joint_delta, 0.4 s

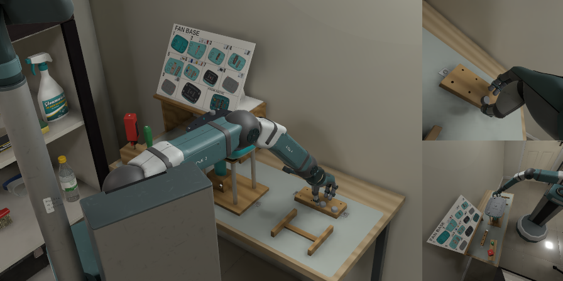R joints 77 82 58 3 0, 235 -689 50, 0 0 -100, 23 -97 0, 35, tips 15 22 124, 21 73 125, 4 72 125. Torso joints 716. Base. Camera -843 193 1194, 77 -34 -54, -45 -89 -7

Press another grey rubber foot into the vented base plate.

R500526473502503486t500507500i500494500m500492500 B500500500
